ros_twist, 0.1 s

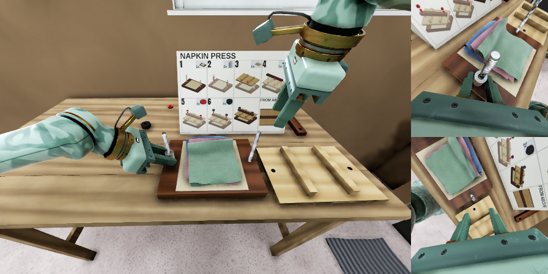R 496 -178 200, 20 2 -98, 94 -29 19, 42. L 511 87 54, 31 -63 -71, -90 -43 -1, 27. Base. Head -3 41. Camera 248 -4 358, 75 -4 -66, -5 -100 0

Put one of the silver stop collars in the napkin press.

right_twist: {linear: {x: 0.003, y: -0.013, z: 0.007}, angular: {x: 0.00, y: 0.00, z: 0.00}}
right_gripper: {position: 0.045}
left_twist: {linear: {x: 0.000, y: 0.000, z: 0.000}, angular: {x: 0.00, y: 0.00, z: 0.00}}
left_gripper: {position: 0.037}
cmd_vel: {linear: {x: 0.000, y: 0.000}, angular: {z: 0.00}}
head: {pan: 0.00, tilt: 0.00}
